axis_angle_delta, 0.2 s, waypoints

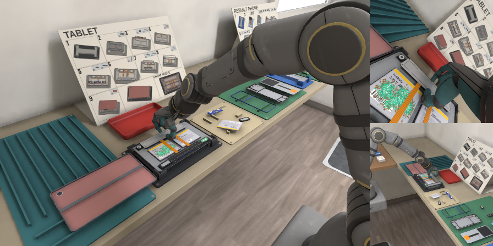R 557 3 874, 0 0 -100, 100 0 0, 13, tips 14 22 91, 14 57 92, 5 37 59. Base. Camera 127 355 1303, 58 -58 -57, -69 -72 4

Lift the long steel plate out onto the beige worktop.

position: -0.1 0.0 0.8; rotation: 0.24 -0.91 -0.35 0.1; gripper: 0.0; thumb: 0.0 0.3 -0.2; index: 0.1 -0.5 -0.1; middle: 0.0 0.0 0.0
base: 0.0 0.0 0.0
